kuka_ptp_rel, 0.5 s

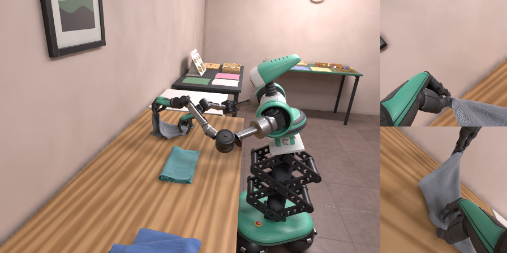R joints 81 13 -64 94 26 -91 62, 609 47 817, 8 1 -100, 100 3 8, 19, tips 15 29 125, 24 64 126, 6 62 125, -10 40 66, -21 39 59. L joints 84 37 -49 90 29 -49 37, 769 141 974, 60 -12 -79, -77 16 -61, 0, tips 15 -36 125, 25 -50 125, 2 -47 125, -10 -43 56, -22 -42 51. Torso joints 120. Base. Camera 261 1647 1540, 18 -90 -39, -98 -21 3

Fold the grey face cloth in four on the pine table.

R: PTP_REL {A1 0.25, A2 -0.44, A3 0.14, A4 -1.54, A5 0.02, A6 0.86, A7 -0.62}
R: GRIP(0.0)
R: SET_thumb({thumb_x 0.0, thumb_y 8.3, thumb_z 0.3})
R: SET_index({index_x 0.0, index_y -11.4, index_z 0.3})
R: SET_middle({middle_x 0.0, middle_y -7.9, middle_z 0.0})
L: PTP_REL {A1 -0.01, A2 0.02, A3 0.00, A4 0.05, A5 -0.02, A6 -0.03, A7 0.02}
